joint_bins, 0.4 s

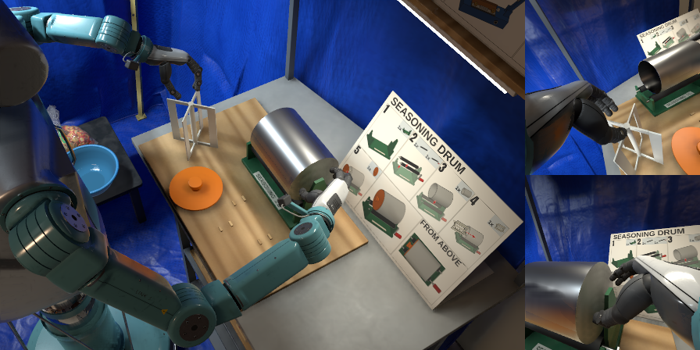R joints 33 25 -12 75 79 -44 -1, 622 -198 155, 19 78 -60, 97 -4 26, 70, tips 15 5 124, 21 89 126, 4 89 125. L joints 39 55 -41 130 38 -65 66, 467 175 206, 11 -38 -92, -99 0 -12, 36, tips 15 -21 124, 21 -72 126, 4 -72 126. Torso joints 347. Base. Camera 101 -798 1234, 31 51 -80, 86 -50 1

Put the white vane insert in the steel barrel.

128 128 128 128 128 128 128 185 128 128 128 128 128 128 128 128 128 126 127 127 127 124 129 129 90 128 126 128 128 130 128 128 129 128 128 128 128 128
